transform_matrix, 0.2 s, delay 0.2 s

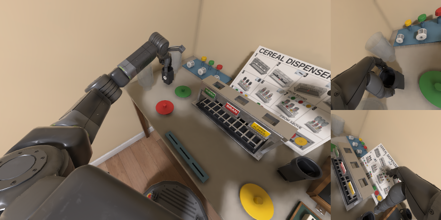R 435 -257 303, 17 2 -98, 98 8 17, 96, tips 15 -12 123, 21 106 124, 4 106 125, -13 107 122, -28 104 102. L 692 319 111, 0 0 -100, -97 -25 0, 61, tips 15 -7 125, 24 -83 125, 6 -83 125, -10 -40 60, -21 -40 55. Base. Head 26 48. Camera 105 34 546, 54 29 -79, 43 -90 -4
right matrix: -0.084 0.981 0.173 0.435 0.996 0.082 0.021 -0.257 0.007 0.175 -0.985 0.303; gripper: 0.096; thumb: 0.015 -0.012 0.123; index: 0.021 0.106 0.124; middle: 0.004 0.106 0.125; ring: -0.013 0.107 0.122; little: -0.028 0.104 0.102
left matrix: 0.253 -0.968 0.000 0.692 -0.968 -0.253 -0.001 0.319 0.001 0.001 -1.000 0.111; gripper: 0.061; thumb: 0.015 -0.007 0.125; index: 0.024 -0.083 0.125; middle: 0.006 -0.083 0.125; ring: -0.010 -0.040 0.060; little: -0.021 -0.040 0.055
base: 0.000 0.000 0.000
head: 0.449 0.832

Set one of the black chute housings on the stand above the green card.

right matrix: -0.084 0.981 0.175 0.434 0.996 0.081 0.022 -0.258 0.008 0.176 -0.984 0.304
left matrix: 0.206 -0.978 -0.001 0.680 -0.978 -0.206 0.000 0.259 0.000 0.001 -1.000 0.174; gripper: 0.046; thumb: 0.018 -0.044 0.118; index: 0.022 -0.063 0.122; middle: 0.006 -0.064 0.121; ring: -0.010 -0.041 0.057; little: -0.021 -0.041 0.053
